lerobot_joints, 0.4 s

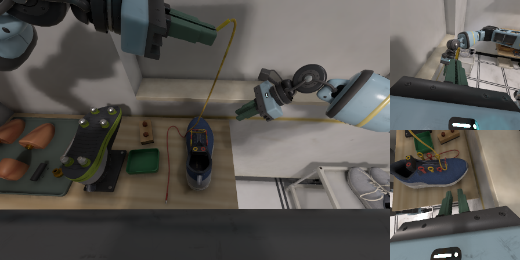R joints 92 51 -77 98 -73 57 -54, 524 -154 944, 8 67 -74, 100 -2 9, 14. L joints 117 42 -72 120 -79 37 -8, 435 -19 1236, 20 -91 -35, -97 -14 -20, 3. Torso joints 446. Base. Head 0 54. Camera 164 0 1350, 59 0 -81, 0 -100 0
{"right_j1.pos": 91.6, "right_j2.pos": 51.0, "right_j3.pos": -76.5, "right_j4.pos": 97.8, "right_j5.pos": -73.2, "right_j6.pos": 57.1, "right_j7.pos": -54.3, "right_grip.pos": 13, "left_j1.pos": 117.3, "left_j2.pos": 42.2, "left_j3.pos": -72.3, "left_j4.pos": 119.8, "left_j5.pos": -79.5, "left_j6.pos": 37.0, "left_j7.pos": -8.0, "left_grip.pos": 3, "t1.pos": 446.1, "forward.pos": 0.0, "left.pos": 0.0, "turn_left.pos": 0.0, "pan.pos": -0.1, "tilt.pos": 53.9}

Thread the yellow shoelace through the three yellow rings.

{"right_j1.pos": 91.5, "right_j2.pos": 50.9, "right_j3.pos": -76.6, "right_j4.pos": 97.7, "right_j5.pos": -73.2, "right_j6.pos": 57.0, "right_j7.pos": -54.4, "right_grip.pos": 13, "left_j1.pos": 118.4, "left_j2.pos": 26.6, "left_j3.pos": -77.2, "left_j4.pos": 111.1, "left_j5.pos": -74.1, "left_j6.pos": 41.6, "left_j7.pos": -5.4, "left_grip.pos": 0, "t1.pos": 446.9, "forward.pos": 0.0, "left.pos": 0.0, "turn_left.pos": 0.0, "pan.pos": -0.1, "tilt.pos": 53.9}
